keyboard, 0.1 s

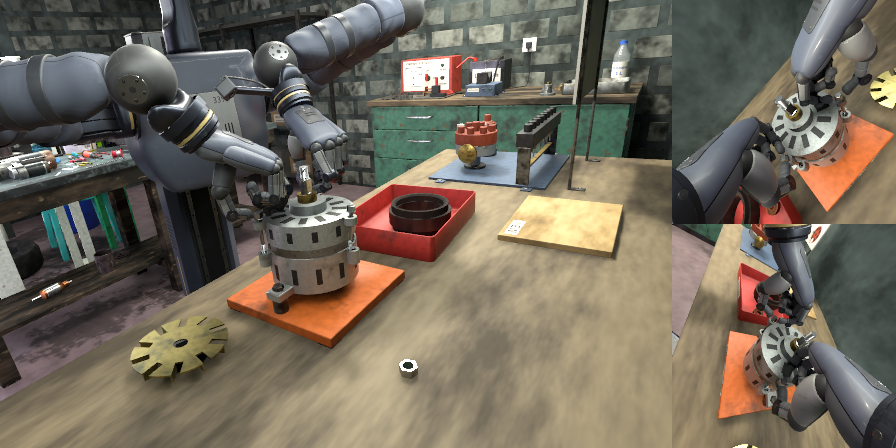R -125 201 540, -1 100 0, 92 1 40, 6, tips 18 32 107, 18 62 108, 6 43 74, -10 40 65, -21 39 59. L -50 201 649, 0 100 0, -61 0 80, 5, tips 18 -32 106, 18 -62 108, 6 -44 74, -10 -40 64, -21 -39 59. Camera 345, -3 37 93, 100 9 0

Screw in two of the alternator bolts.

R> q11 L> a1 q11 ring 0 0 1
